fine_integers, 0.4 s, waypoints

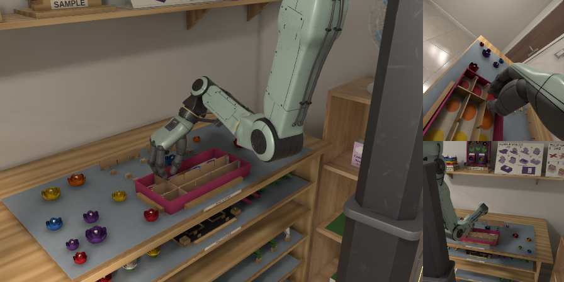R 521 -24 937, 10 4 -99, 26 96 7, 15, tips 19 39 149, 31 73 150, 8 73 150, -13 50 72. Base. Camera -256 697 1506, 59 -70 -41, -77 -64 0
52116,-2428,93732,4074,30195,831,1505,1878,3901,14896,3081,7326,14999,787,7307,15003,-1338,4961,7165,0,0,0

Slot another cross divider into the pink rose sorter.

60266,-4317,93969,10661,28675,564,2050,1973,3654,14891,3079,7585,14997,785,7561,15001,-1339,4832,7985,13,0,2
